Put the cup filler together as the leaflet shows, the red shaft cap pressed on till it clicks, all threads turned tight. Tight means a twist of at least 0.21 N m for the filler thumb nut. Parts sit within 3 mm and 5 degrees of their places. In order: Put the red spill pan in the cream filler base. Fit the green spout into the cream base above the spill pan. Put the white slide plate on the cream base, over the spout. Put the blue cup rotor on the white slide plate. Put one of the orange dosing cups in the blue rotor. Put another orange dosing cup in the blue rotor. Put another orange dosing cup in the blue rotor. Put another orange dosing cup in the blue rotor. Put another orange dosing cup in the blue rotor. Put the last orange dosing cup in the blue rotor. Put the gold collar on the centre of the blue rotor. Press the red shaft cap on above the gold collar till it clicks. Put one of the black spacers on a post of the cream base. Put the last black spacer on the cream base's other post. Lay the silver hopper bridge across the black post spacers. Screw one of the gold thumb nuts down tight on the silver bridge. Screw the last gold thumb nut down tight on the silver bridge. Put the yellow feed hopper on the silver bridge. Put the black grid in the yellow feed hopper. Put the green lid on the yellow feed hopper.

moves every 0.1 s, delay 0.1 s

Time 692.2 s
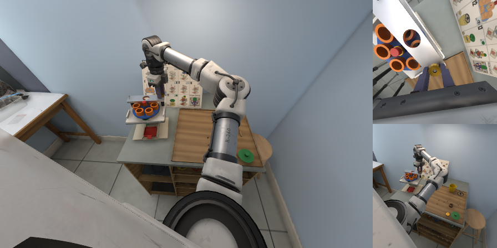C548 R465600388501600500558499582028e530555328

R500500501500552499500
R500500501501552500500
R500500501501552500500
R500500501501552500500
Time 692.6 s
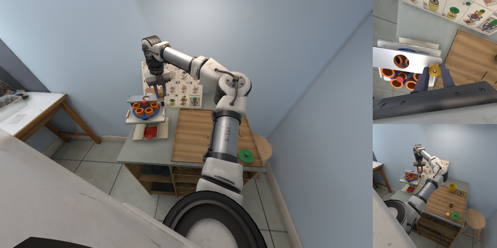C548 R465600387501600500598499519028e530552328

R500500501501552500500
R501500501500552499500
R501500501500552499500
R501500501501552499500
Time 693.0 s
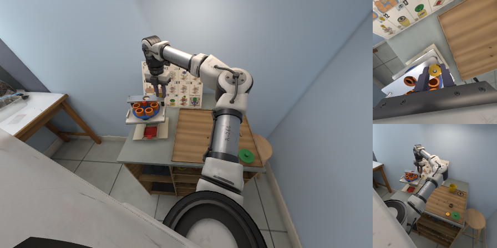C548 R465600388501600499589499454028e530549327

R501500501501552499500
R501500501500552500500e499495499
R501500501500552500500
R501500501500552499500
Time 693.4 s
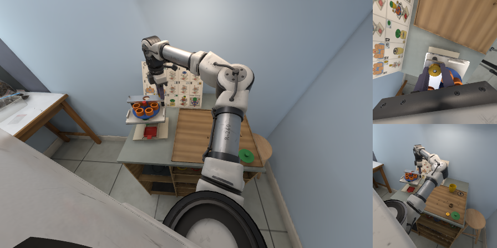C548 R465600388501600500523499403028e529546326

R501500500500552499500
R501500500500549500510
R501500500500532500509
R501500500500513499500
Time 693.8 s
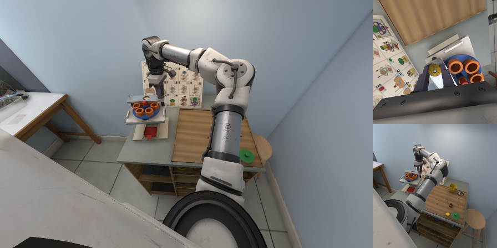C548 R465600388501600500468500405035e529543324

hold
R500500500500500500500
hold
hold
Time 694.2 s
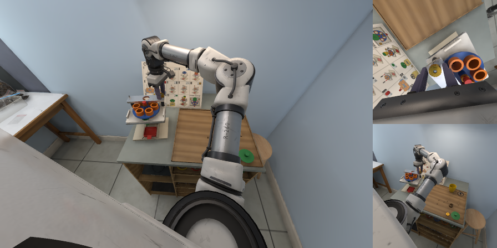C548 R465600388502600500466500406037e528543324

hold
hold
R500500500500478500500
R500500500500456500500
R500501500500446500500
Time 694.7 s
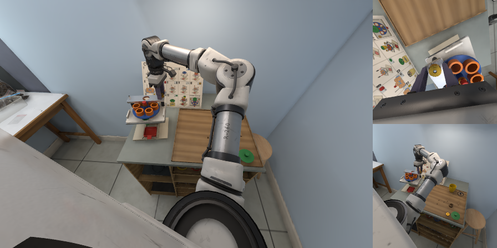C548 R465600388502600500497500400037e529544325

R500500500500445500500
R500500500500445500500
R500500500500446500500
R500500500500446500500
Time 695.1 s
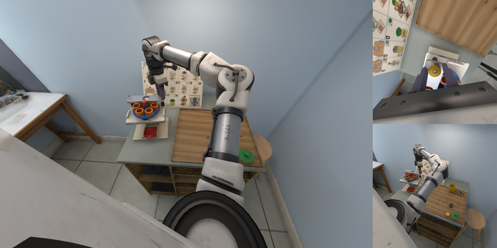C548 R465600388501600500570499428037e530548326

R500500500499445500500
R500500500500445500500
R500500500500445500500
R500500500500446500500
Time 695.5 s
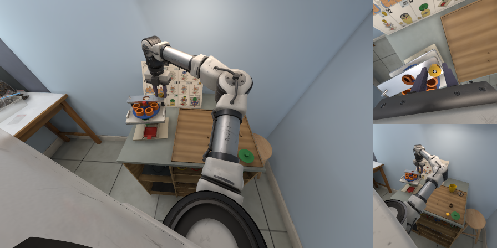C548 R465600388502600500600498501037e530552327

R500500500500446500500
R500500500500445500500
R500500500500445500500
R500500500499446500500
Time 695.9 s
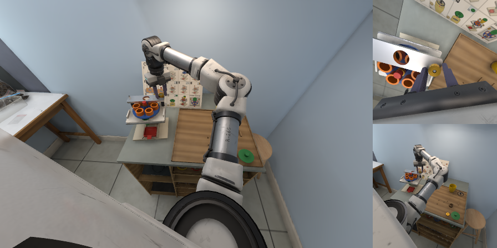C548 R465600388502600500569499573037e530554328

R500500500500446500500
R500500500500445500500
R500500500500445500500
R500500500499445500500
